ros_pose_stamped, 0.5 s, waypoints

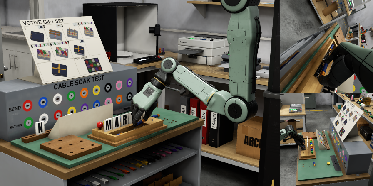R 469 34 73, 42 -22 -88, 18 97 -16, 28, tips 20 24 148, 19 87 150, 8 54 76, -13 51 67. Base. Camera -462 1568 627, 51 -83 -24, -85 -52 1
pose: {position: {x: 0.4693, y: 0.0336, z: 0.0727}, orientation: {x: 0.072, y: 0.967, z: -0.097, w: 0.223}}
gripper: {position: 0.0276}
thumb: {thumb_x: 0.0196, thumb_y: 0.0235, thumb_z: 0.1484}
index: {index_x: 0.0194, index_y: 0.0869, index_z: 0.1499}
middle: {middle_x: 0.0081, middle_y: 0.0536, middle_z: 0.0760}
ring: {ring_x: -0.0134, ring_y: 0.0513, ring_z: 0.0672}
base: {forward: 0.0000, left: 0.0000, turn_left: 0.000}

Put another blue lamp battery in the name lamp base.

pose: {position: {x: 0.4700, y: 0.0335, z: 0.0668}, orientation: {x: 0.052, y: 0.969, z: -0.092, w: 0.225}}
gripper: {position: 0.0122}
thumb: {thumb_x: 0.0202, thumb_y: 0.0353, thumb_z: 0.1464}
index: {index_x: 0.0214, index_y: 0.0752, index_z: 0.1476}
middle: {middle_x: 0.0081, middle_y: 0.0531, middle_z: 0.0767}
ring: {ring_x: -0.0133, ring_y: 0.0509, ring_z: 0.0674}
base: {forward: -0.0001, left: 0.0000, turn_left: 0.000}
